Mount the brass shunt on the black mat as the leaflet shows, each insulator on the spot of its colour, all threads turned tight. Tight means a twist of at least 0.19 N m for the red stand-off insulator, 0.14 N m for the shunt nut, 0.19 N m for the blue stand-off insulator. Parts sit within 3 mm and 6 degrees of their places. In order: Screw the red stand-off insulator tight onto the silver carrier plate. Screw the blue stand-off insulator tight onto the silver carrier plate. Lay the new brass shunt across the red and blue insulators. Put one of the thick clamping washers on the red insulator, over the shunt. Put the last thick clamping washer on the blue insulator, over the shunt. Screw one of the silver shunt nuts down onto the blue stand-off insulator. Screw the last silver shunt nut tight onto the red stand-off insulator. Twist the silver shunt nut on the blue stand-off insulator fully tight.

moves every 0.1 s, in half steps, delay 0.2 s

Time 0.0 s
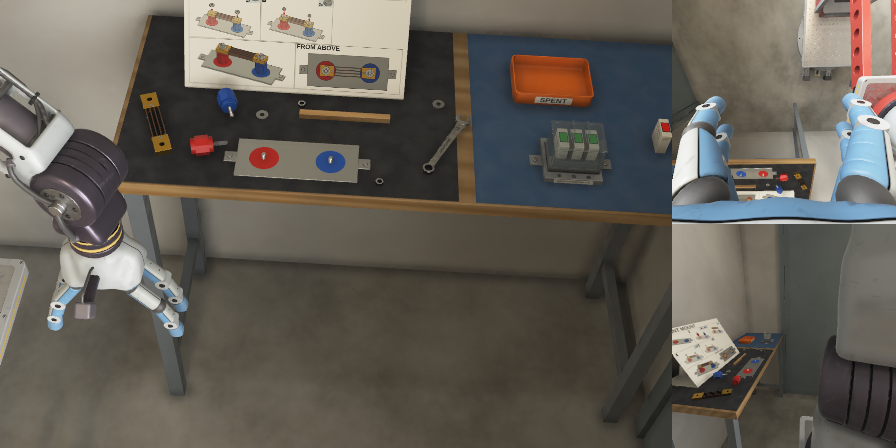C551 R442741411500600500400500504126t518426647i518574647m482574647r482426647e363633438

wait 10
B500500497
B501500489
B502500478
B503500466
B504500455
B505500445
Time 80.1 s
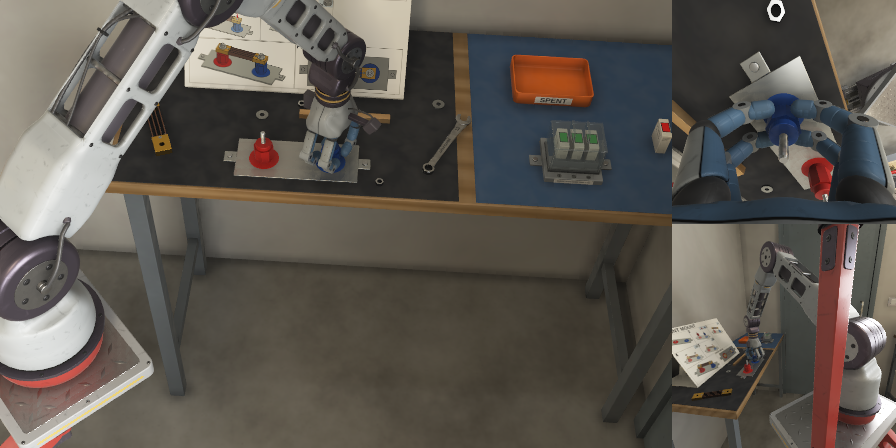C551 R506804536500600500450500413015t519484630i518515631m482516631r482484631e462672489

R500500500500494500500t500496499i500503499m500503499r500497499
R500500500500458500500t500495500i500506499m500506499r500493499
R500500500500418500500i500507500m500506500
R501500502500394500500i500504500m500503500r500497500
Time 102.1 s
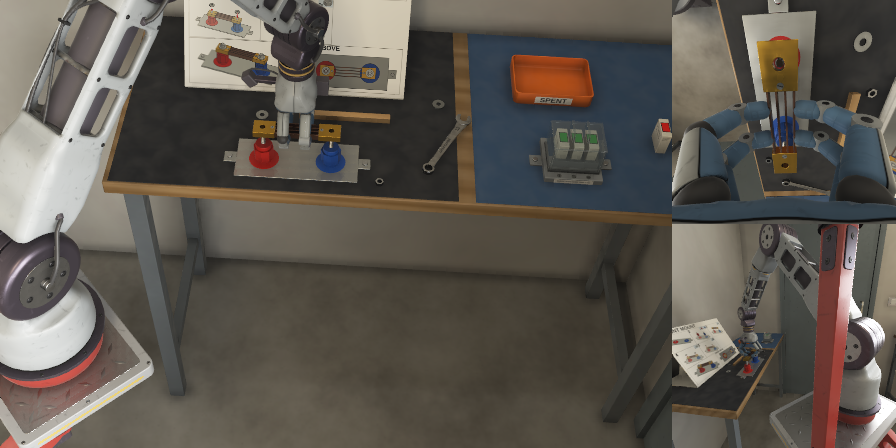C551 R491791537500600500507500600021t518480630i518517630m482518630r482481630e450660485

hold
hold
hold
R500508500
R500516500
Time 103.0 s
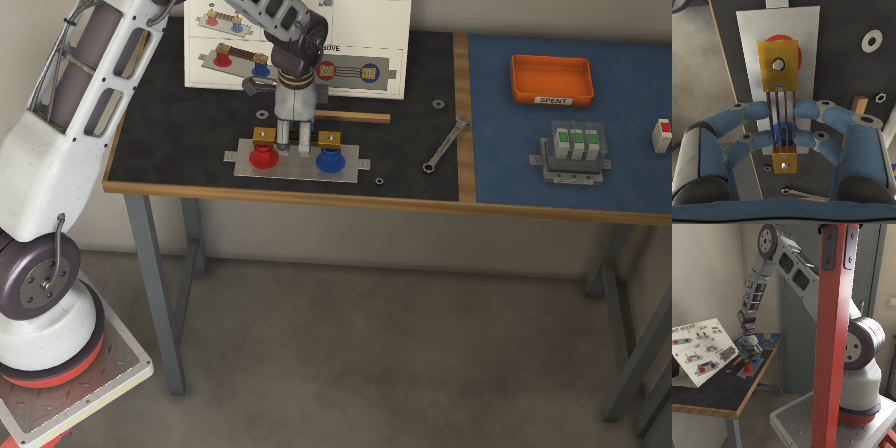C551 R491796537500600500507500600021t518480630i518517630m482518630r482481630e452663487

R500502500t500501499i500498499m500497499r500504499
Rt500499500i500501500m500500501r500500501
Rm500501500r500499500
Rt500499500
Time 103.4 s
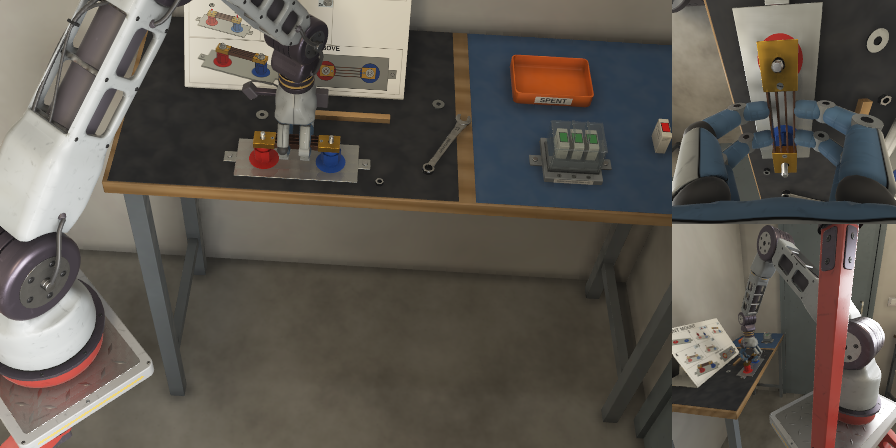C551 R491798537500600500507500600022t518479630i518518630m482518630r482480631e453664488

Rt500499500i500501500m500501499r500499499
Rt500497500i500503500m500503499r500497499
Rt500496499i500504499m500504499r500496499
Rt500498500i500503500r500497500
Ri500503500m500503500r500499500
Rt500501501i500502501
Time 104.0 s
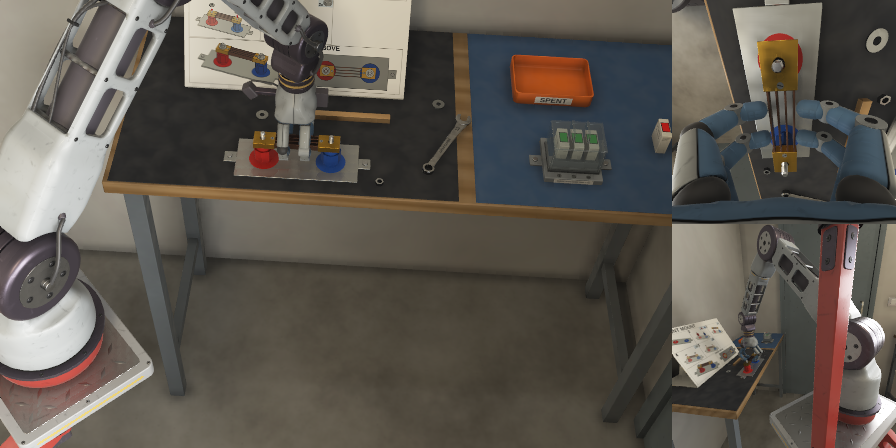C551 R491798537500600500507500600029t518476630i518521630m482522630r482477630e453664487

Rm500501501
hold
Ri500501500
hold
R500498500
R496484506
R491468518
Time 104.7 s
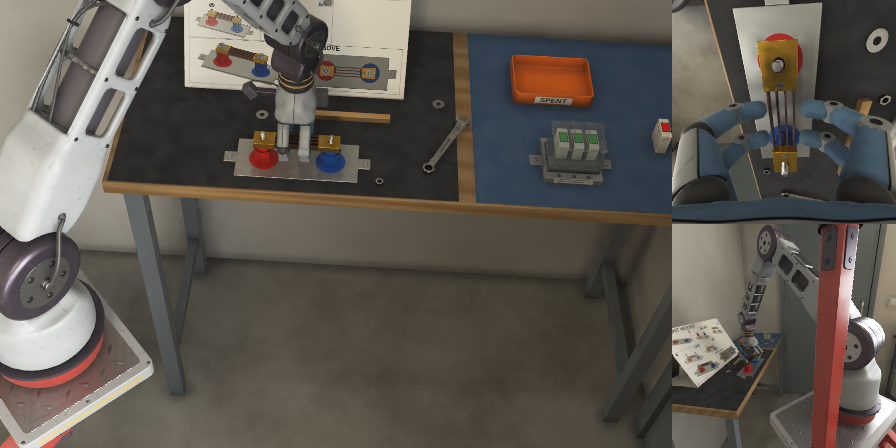C551 R491798537500600500507500600033t518476630i518524630m482525631r482476630e453664487

R478470546
R465486573
R457504588
R457512588
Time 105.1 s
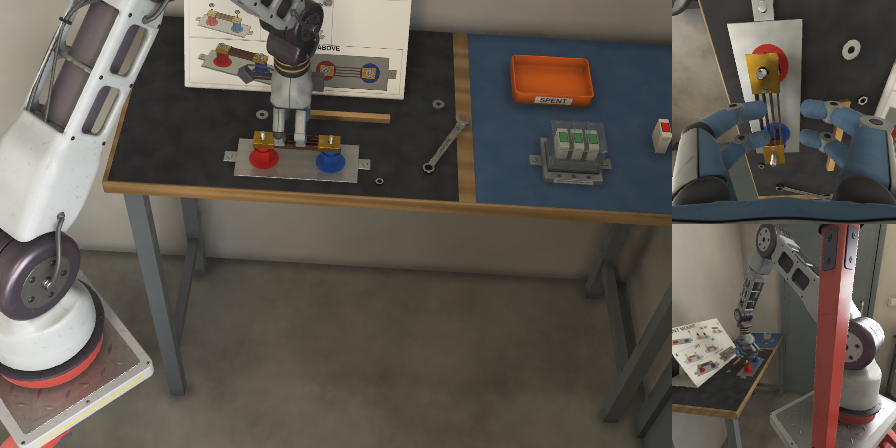C551 R488793543500600500507500600033t518476630i518524630m482525631r482476630e450663488

R463528579
R470536562
R481540538
R490536521
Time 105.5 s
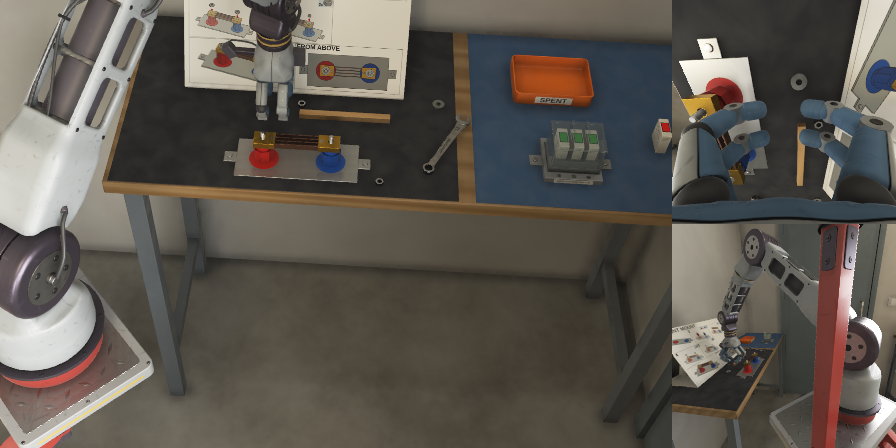C551 R480797560500600499507501600033t518476630i518524630m482525631r482476630e446669498

R496524506
R499508503
hold
R500500500
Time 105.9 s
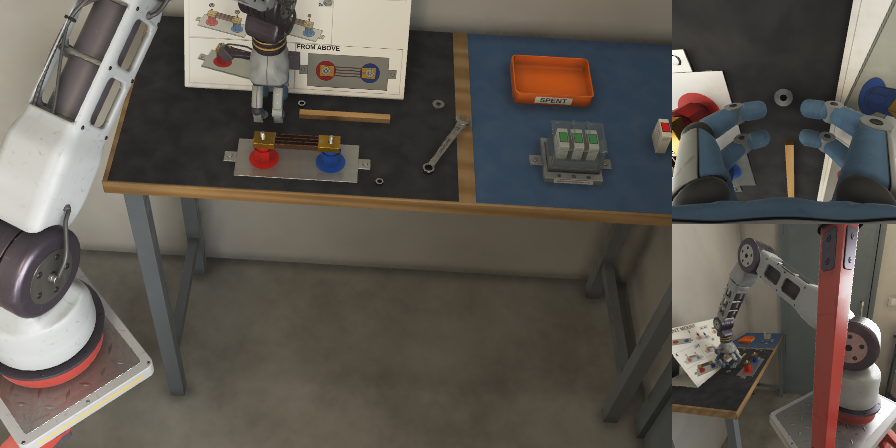C551 R478803564500600500507500600033t518476630i518524630m482525631r482476630e446675503

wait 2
R500514500
R499526498
R499530498
R500522500
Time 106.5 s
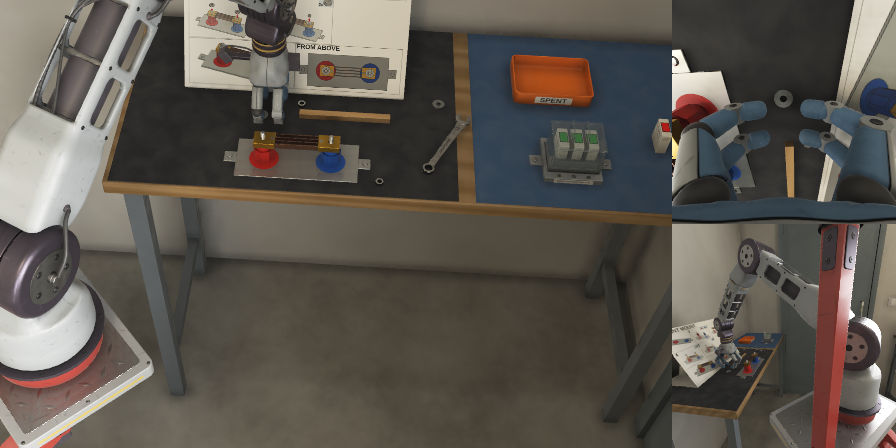C551 R478804564500600500507500600033t518476630i518524630m482525631r482476630e446675504

R500518500
R500512500
R500506500
R500504500
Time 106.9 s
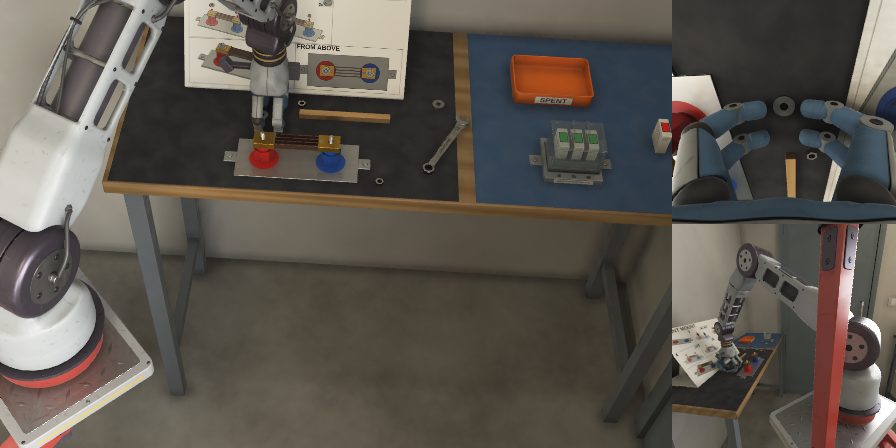C551 R478809564500600500507500600033t518476630i518524630m482525631r482476630e447678505

Rt500502500i500499500m500499500r500501500
Rt500505500i500495500m500495500r500505500
Rt500509500i500492500m500492500r500508500
Rt500509501i500490501m500490501r500510501
Rt500500499i500498499m500498499r500502499
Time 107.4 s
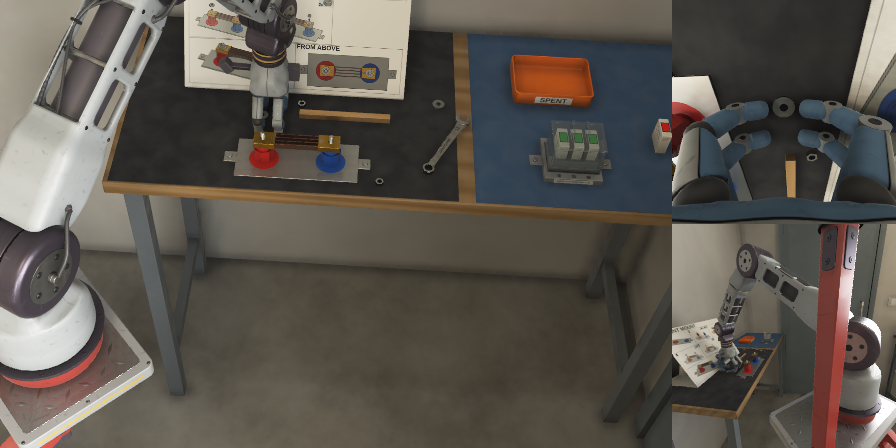C551 R478809564500600500507500600027t518479630i518522630m482522630r482478630e447679506

Rt500500499i500497498m500497498r500503498
Rm500498498r500502498
Rt500502500i500496499m500497499r500503499
Rt500502500m500497500r500503500
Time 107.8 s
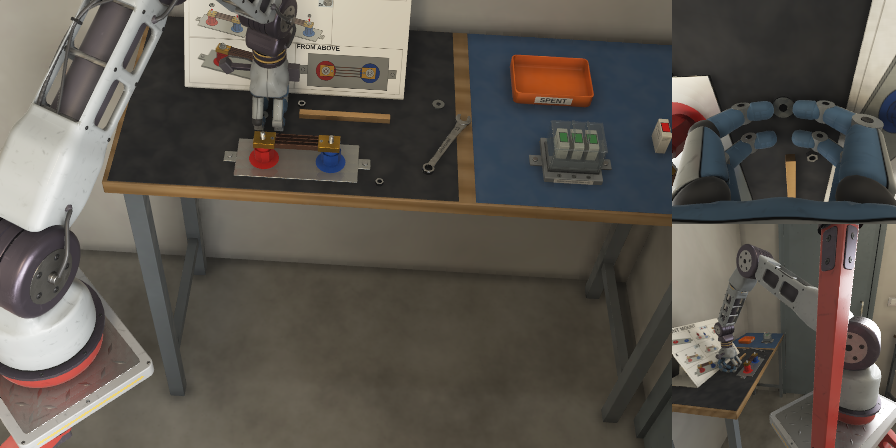C551 R478810564500600500507500600017t518483629i518516629m482516629r482484629e447679506

Rt500503500i500496500
Rm500498500r500502500
Ri500495499
R500498500t500503499
R500494500
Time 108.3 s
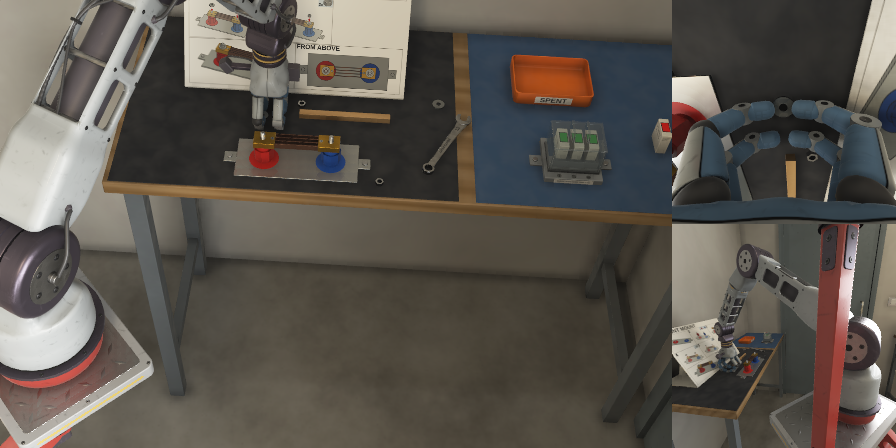C551 R478809564500600500507500600016t518484630i518516630m482512628r482488628e447679506

R500488500t500504499i500494498m500498500r500502500
R499478498
R502448481
R505422460
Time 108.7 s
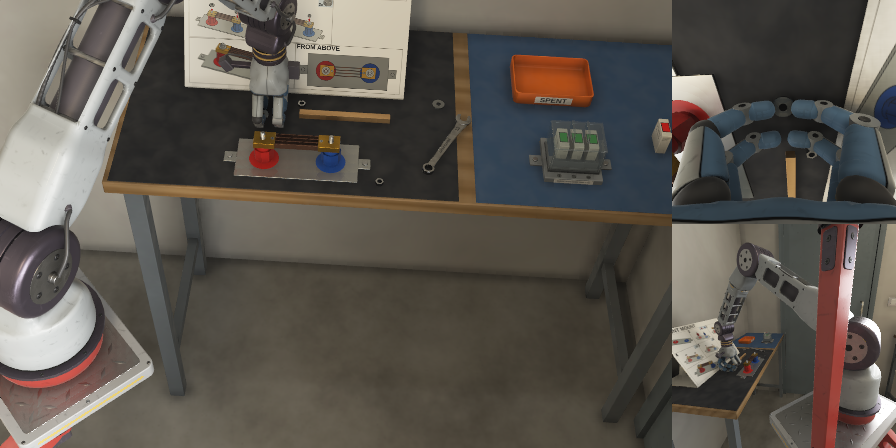C551 R478808564500600500507500600015t518484631i518515630m482511628r482489628e447678505

R507418434
R508436418
R509456411
R508474418
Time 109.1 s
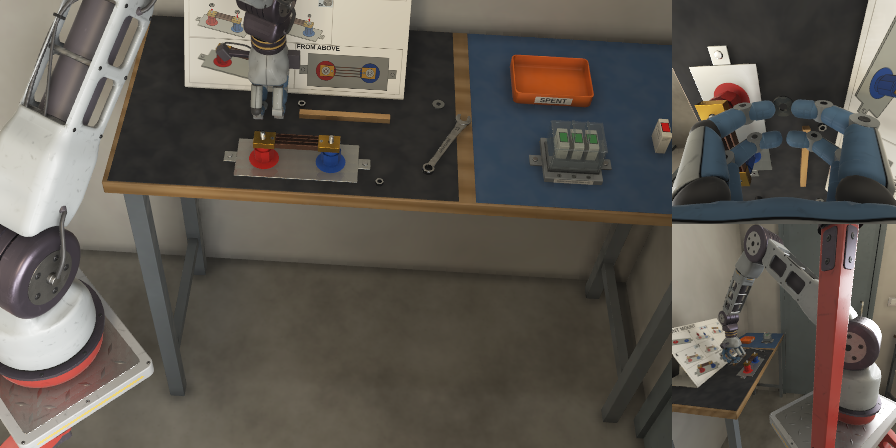C551 R479795557500600500507500600015t518484631i518515630m482510628r482490628e445667496

R507494434
R506506454
R502508477
hold
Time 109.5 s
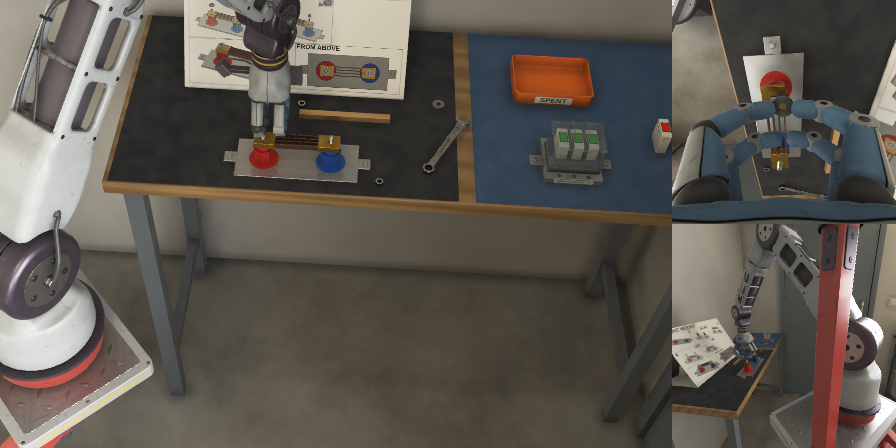C551 R480789539500600500507500600015t518484631i518515630m482510628r482490628e444657485

R500500500
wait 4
R502502499
R502506499
R502508499
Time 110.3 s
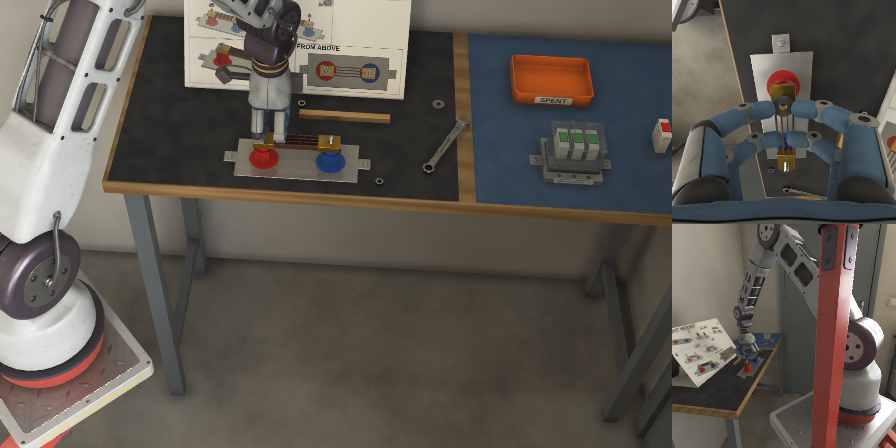C551 R481790537500600500507500600015t518484631i518515630m482510628r482490628e445657484

R500506500
R500506500
R500508500
hold
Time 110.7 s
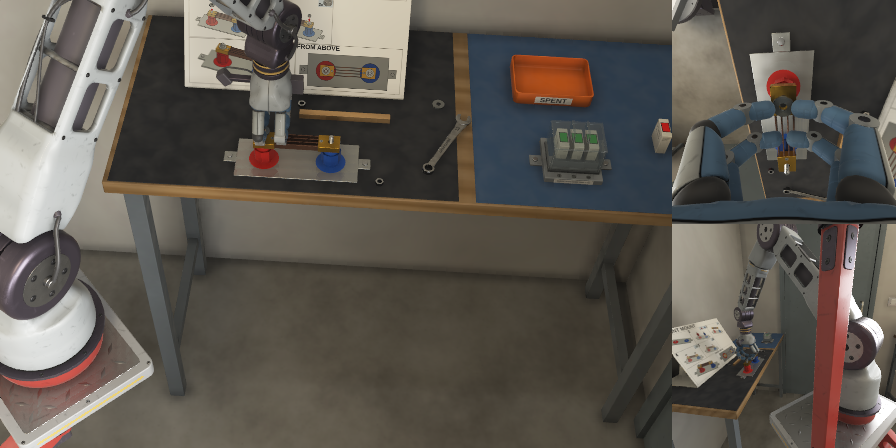C551 R481791537500600500507500600015t518484631i518515630m482510628r482490628e445658485

hold
R500500500
hold
R500502500
R500506500
R500510500
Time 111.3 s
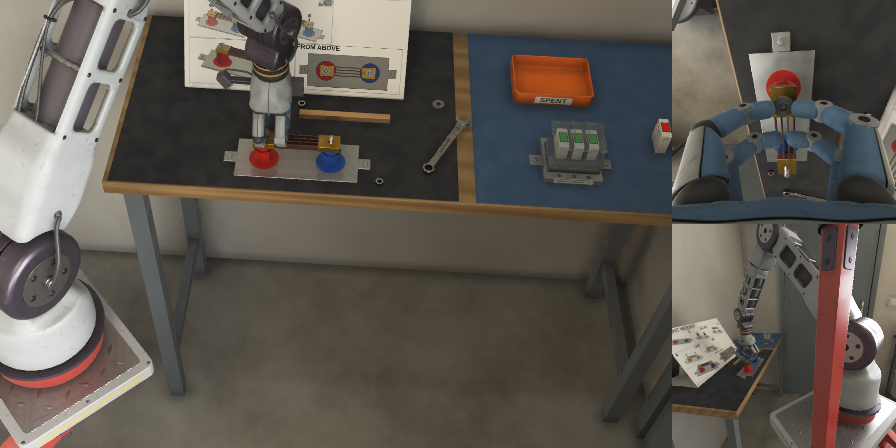C551 R481792537500600500507500600015t518484631i518515630m482510628r482490628e445658485

R500512500
R500512500i500495498
Rt500501499i500498499
Rt500499500i500501500
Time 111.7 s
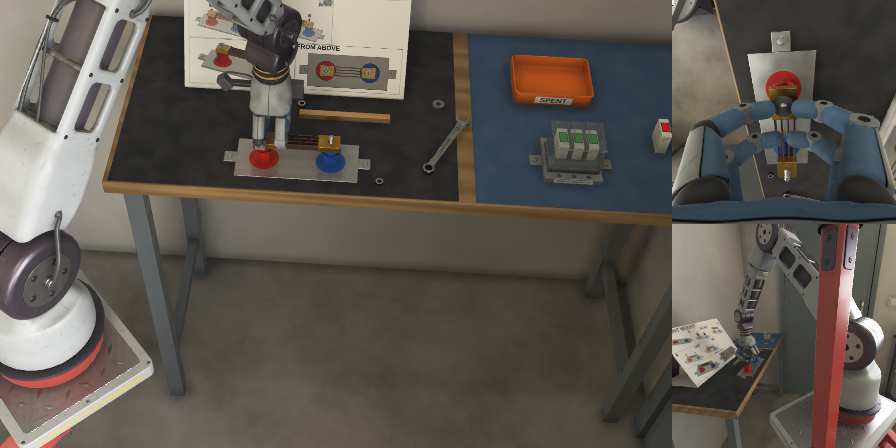C551 R481794537500600500507500600015t518484631i518515630m482510628r482490628e446659486

Rm500501500r500499500
Rt500498500i500502500m500502500r500498500
Rt500497500i500504500m500507501r500493501
Rt500494500i500507500m500510502r500490502
